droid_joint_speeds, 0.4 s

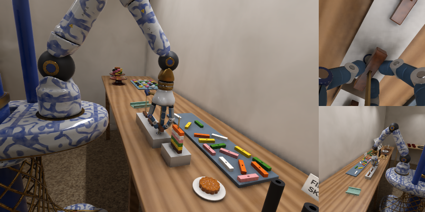R joints 12 25 -1 122 0 36 -13, 424 -85 77, -4 0 -100, 100 0 -4, 19, tips 0 -18 147, 15 10 146, -14 10 146. Torso joints 527. Base. Camera 168 -730 383, 34 89 -31, 94 -33 7

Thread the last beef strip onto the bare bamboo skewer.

[0.00, 0.01, 0.00, 0.00, 0.00, -0.01, 0.00, 0.83, 0.000, -0.012, 0.003, 0.011, 0.010, 0.002, -0.012, 0.010, 0.004, 0.000, 0.000, 0.000, 0.000]
